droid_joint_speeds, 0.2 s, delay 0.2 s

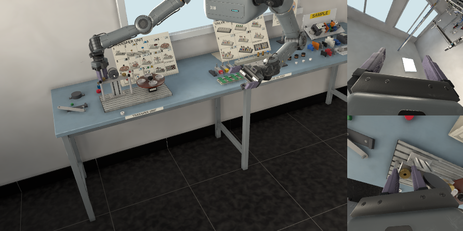R joints 53 24 49 28 70 -63 152, 472 -644 979, 0 0 -100, -100 -4 0, 33. L joints -37 9 6 126 0 17 36, 423 290 1199, 96 -6 28, 18 90 -40, 94. Torso joints 619. Base. Camera 1555 944 1871, -61 -58 -55, -64 76 -9

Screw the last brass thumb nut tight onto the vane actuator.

[-0.14, -0.01, -0.28, 0.12, -0.10, -0.33, -1.29, 0.65, 0.00, 0.00, 0.00, 0.00, 0.00, 0.00, 0.00, 0.00, 0.000, 0.000, 0.000, 0.00]
